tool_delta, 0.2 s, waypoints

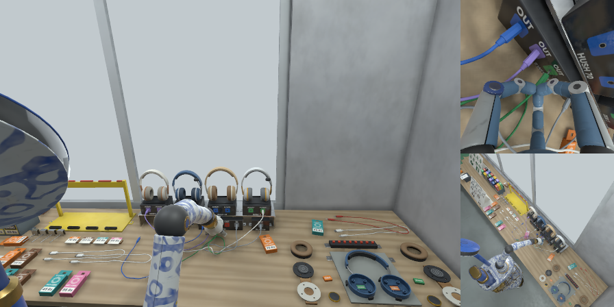R -89 752 1003, 14 75 64, 93 -33 18, 1, tips 0 -10 133, 7 3 131, -6 5 134. Base. Camera 784, -1 33 94, 100 4 0

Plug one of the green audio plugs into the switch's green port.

R503501502500500500499t500505497i495498497m508494493 B500500500
